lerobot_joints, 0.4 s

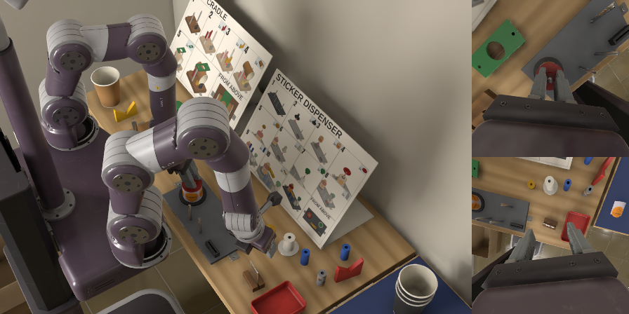R joints 30 3 43 127 104 17 22, 315 -263 197, 30 15 -94, 43 -90 -1, 64. L joints -17 17 66 101 151 20 -5, 318 71 81, 18 -23 -96, -78 -63 0, 20. Torso joints 806. Base. Camera -166 -949 1504, 34 55 -76, 85 -53 -1
{"right_j1.pos": 29.9, "right_j2.pos": 3.2, "right_j3.pos": 43.0, "right_j4.pos": 126.9, "right_j5.pos": 104.3, "right_j6.pos": 16.9, "right_j7.pos": 21.5, "right_grip.pos": 68, "left_j1.pos": -16.9, "left_j2.pos": 16.7, "left_j3.pos": 66.0, "left_j4.pos": 100.8, "left_j5.pos": 150.7, "left_j6.pos": 20.2, "left_j7.pos": -5.4, "left_grip.pos": 21, "t1.pos": 805.6, "forward.pos": 0.0, "left.pos": 0.0, "turn_left.pos": 0.0}

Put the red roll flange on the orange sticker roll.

{"right_j1.pos": 29.9, "right_j2.pos": 3.2, "right_j3.pos": 42.9, "right_j4.pos": 126.9, "right_j5.pos": 104.3, "right_j6.pos": 16.9, "right_j7.pos": 21.6, "right_grip.pos": 68, "left_j1.pos": -16.9, "left_j2.pos": 16.7, "left_j3.pos": 66.2, "left_j4.pos": 100.7, "left_j5.pos": 150.8, "left_j6.pos": 20.2, "left_j7.pos": -5.5, "left_grip.pos": 38, "t1.pos": 805.4, "forward.pos": 0.0, "left.pos": 0.0, "turn_left.pos": 0.0}
